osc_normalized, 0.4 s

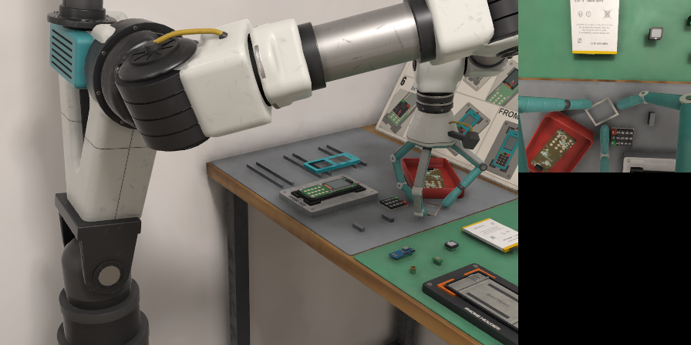R 565 -112 -15, 3 -2 -100, -90 44 -3, 47, tips 0 -30 168, 25 15 167, -26 15 167. Camera -221 -925 537, 44 81 -39, 87 -49 -1

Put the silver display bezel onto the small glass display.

[-0.005, -0.002, -0.031, 0.000, 0.000, 0.000, 0.46, 0.000, 0.000, 0.000, 0.000, 0.000, 0.000, 0.000, 0.000, 0.000]
